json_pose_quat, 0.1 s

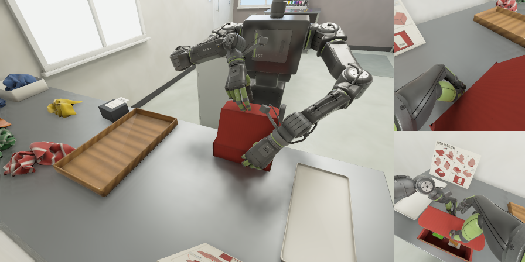R 495 -12 1096, 0 40 -92, 100 -1 -1, 54, tips 15 12 125, 24 81 126, 6 81 126, -10 41 66, -21 39 60. L 593 17 916, -38 -41 -83, -89 41 20, 0, tips 14 -41 124, 23 -48 125, 6 -51 125, -9 -41 62, -21 -40 56. Base. Camera 1137 88 1450, -72 -35 -60, -40 91 -6
{"right": {"position": [0.495, -0.012, 1.096], "rotation": [0.147, -0.696, -0.688, -0.144], "gripper": 0.054, "thumb": [0.015, 0.012, 0.125], "index": [0.024, 0.081, 0.126], "middle": [0.006, 0.081, 0.126], "ring": [-0.010, 0.041, 0.066], "little": [-0.021, 0.039, 0.060]}, "left": {"position": [0.593, 0.017, 0.916], "rotation": [0.285, 0.537, -0.791, 0.065], "gripper": 0.000, "thumb": [0.014, -0.041, 0.124], "index": [0.023, -0.048, 0.125], "middle": [0.006, -0.051, 0.125], "ring": [-0.009, -0.041, 0.062], "little": [-0.021, -0.040, 0.056]}, "base": [0.000, 0.000, 0.000]}

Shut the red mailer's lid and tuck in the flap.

{"right": {"rotation": [0.146, -0.696, -0.688, -0.144], "thumb": [0.015, 0.013, 0.125], "middle": [0.006, 0.080, 0.126]}, "left": {"thumb": [0.014, -0.044, 0.122], "index": [0.024, -0.050, 0.125], "middle": [0.007, -0.048, 0.124], "ring": [-0.010, -0.041, 0.061]}}
